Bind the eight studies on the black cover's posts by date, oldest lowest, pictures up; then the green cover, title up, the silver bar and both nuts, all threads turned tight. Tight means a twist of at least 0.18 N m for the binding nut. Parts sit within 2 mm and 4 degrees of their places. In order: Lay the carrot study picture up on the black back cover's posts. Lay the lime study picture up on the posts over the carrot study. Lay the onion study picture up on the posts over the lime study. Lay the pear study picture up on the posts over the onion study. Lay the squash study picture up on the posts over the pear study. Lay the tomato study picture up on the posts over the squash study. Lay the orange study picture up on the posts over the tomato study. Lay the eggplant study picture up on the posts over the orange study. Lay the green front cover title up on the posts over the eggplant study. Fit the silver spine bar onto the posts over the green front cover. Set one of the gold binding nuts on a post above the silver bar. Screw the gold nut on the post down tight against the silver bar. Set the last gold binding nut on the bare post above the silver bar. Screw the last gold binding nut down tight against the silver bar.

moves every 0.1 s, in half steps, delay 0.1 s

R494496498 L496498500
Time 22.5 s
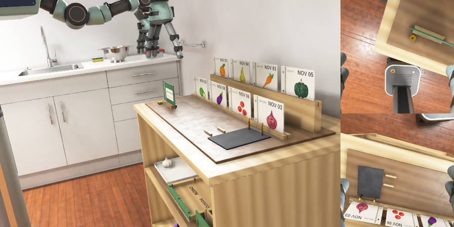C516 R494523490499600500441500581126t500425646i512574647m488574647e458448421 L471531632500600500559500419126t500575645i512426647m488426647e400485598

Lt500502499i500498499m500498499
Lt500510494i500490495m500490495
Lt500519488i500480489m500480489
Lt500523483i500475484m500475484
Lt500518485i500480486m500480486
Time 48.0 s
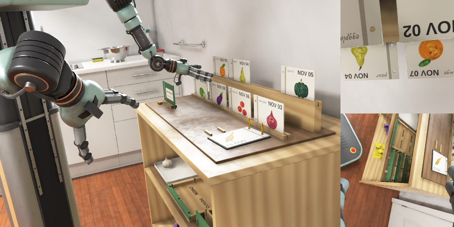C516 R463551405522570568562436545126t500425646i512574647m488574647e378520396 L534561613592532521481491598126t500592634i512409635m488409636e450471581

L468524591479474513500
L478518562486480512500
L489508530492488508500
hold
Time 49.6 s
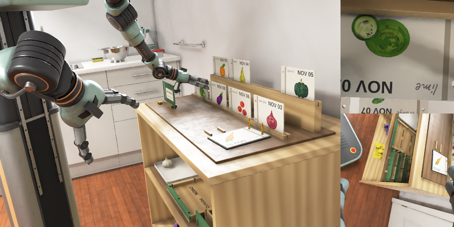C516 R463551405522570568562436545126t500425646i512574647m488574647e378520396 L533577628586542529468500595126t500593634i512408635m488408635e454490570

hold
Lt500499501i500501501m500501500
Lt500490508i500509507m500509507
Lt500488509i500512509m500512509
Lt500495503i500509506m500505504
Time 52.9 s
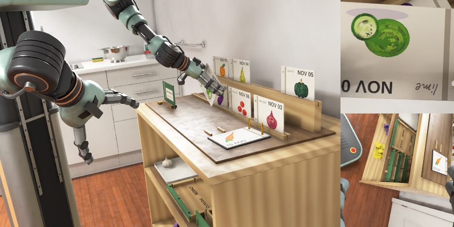C516 R463551405522570568562436545126t500425646i512574647m488574647e378520396 L537560555567560543484455588126t500589637i512413638m488411636e451483575

L485496381502522566500
L492498390501530564500t500492504m500509505
L503504401502534562500
L514512404505538561500
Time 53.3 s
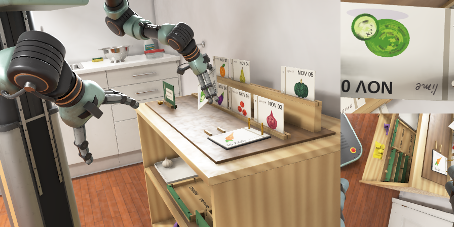C516 R463551405522570568562436545126t500425646i512574647m488574647e378520396 L534560530540584536520454586126t500589637i512413638m488411637e455501560

L525524404505540561500
L533536401504538558500
L537542392505540556500
L538546390502542551500
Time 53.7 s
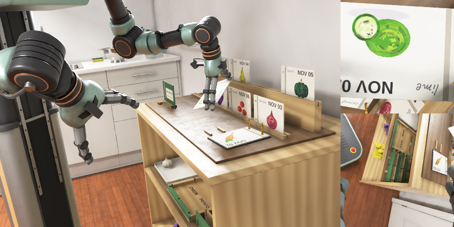C516 R463551405522570568563436545126t500425646i512574647m488574647e378520396 L540567509509595531561470574126t500590636i512414638m488412637e468518525

L535544397501542544500
L531544407502540536500
L526542418504538532500
L519540441503530523500
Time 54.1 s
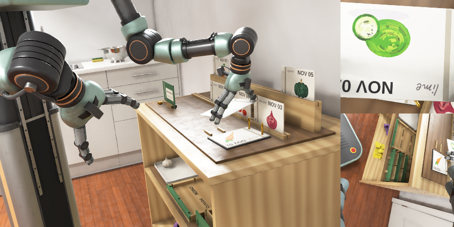C516 R463552405522570568563436545126t500425646i512574647m488574647e378520396 L547577488489593534585492551126t500590636i512414638m488412637e483515499

L513538460502522516500
L503528482501512507500
L500510494
hold
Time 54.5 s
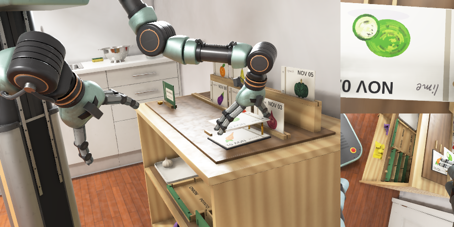C516 R463552405522570568563436545126t500425646i512574647m488574647e377520396 L549584480484591538592501539126t500590636i512414638m488412637e489511491

hold
Lt500491505m500507504
hold
L497500501
L496504500498498499500
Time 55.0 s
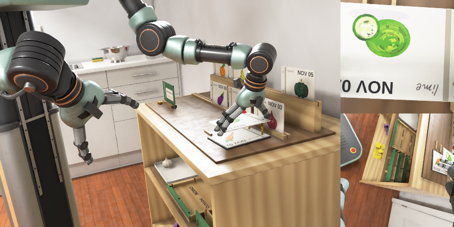C516 R463552405522570568563436545126t500425646i512574647m488574647e378520396 L549584480484591537592500539126t500590636i512414638m488411637e488511491

L496506500
L497506503498500499500
L497508501
L497508501
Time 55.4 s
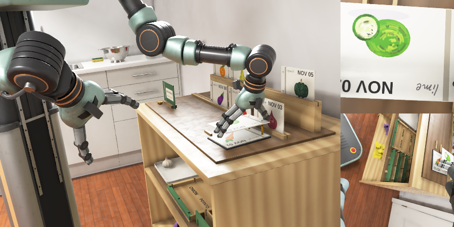C516 R463551405522570568562436545126t500425646i512574647m488574647e378520396 L549585480484592536592500539126t500590636i512414638m488411637e488511492

L498508499
L500508500
L500508500
L497508501
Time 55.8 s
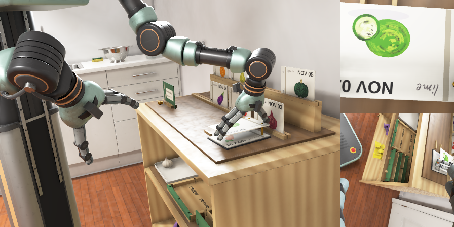C516 R463551405522570568562436545126t500425646i512574647m488574647e378520396 L549588480484592536592500539126t500589636i512414638m488411637e489511491

L497508501
L497508501
L499506502
L497504501
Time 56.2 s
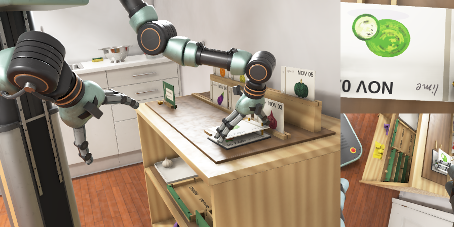C516 R463551405522570568562436545126t500425646i512574647m488574647e378520396 L549590480484592536592500539126t500589636i512414638m488411637e490510491

hold
hold
L499506502
L499514502t500493504i500505503m500505503
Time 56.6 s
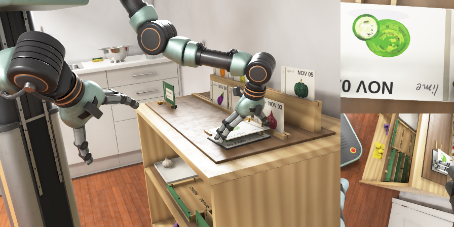C516 R463551405522570568562436545126t500425646i512574647m488574647e378520396 L549591480485592536592500539126t500590636i512413638m488411637e490510491

Lt500498501i500502501m500502501
Lt500501500i500500499m500499500
Lt500501499i500498499m500498499
L497504501t500501499i500497498m500497498
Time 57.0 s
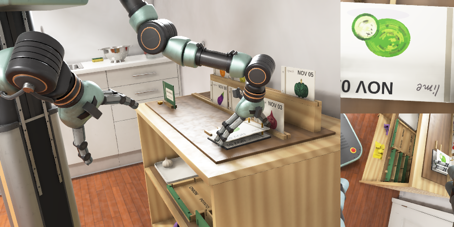C516 R463552405522570568562436545126t500425646i512574647m488574647e378520396 L549592480485592536592499539126t500593634i512412637m488409636e490510490

Lm500499499
Li500499499
Lm500501500
L497494503
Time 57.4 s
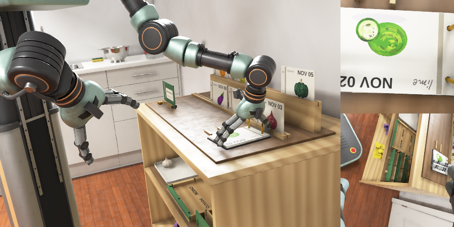C516 R463551405522570568562436545126t500425646i512574647m488574647e378520396 L549592480484592536592500539126t500594633i512410636m488409635e490510490

L498474504
L498452504496500498500
L500442504494500498500i500499499m500499500
L498448506494500498500i500498499
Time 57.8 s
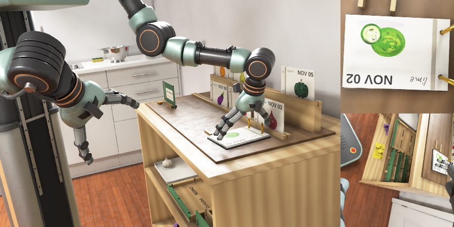C516 R463551405522570568562436545126t500425646i512574647m488574647e378520396 L549583481485593534592500539126t500593633i512410636m488408635e487512493

L499468502
L498488499498500499500t500501500i500498499m500499500
hold
hold
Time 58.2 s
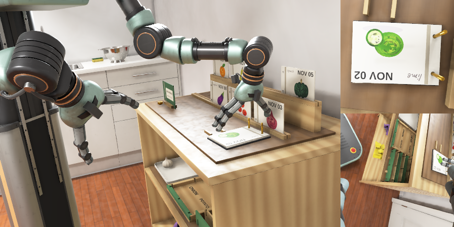C516 R463551405522570568563436545126t500425646i512574647m488574647e378520396 L549581481486593533592500539126t500594633i512408635m488407635e486513495

L497492503501492487500t500498501i500501501m500502501
L495484507499482471500t500495503i500502501m500501500
L492478510498474458500t500498501i500501501m500502501
L492474510498468449500
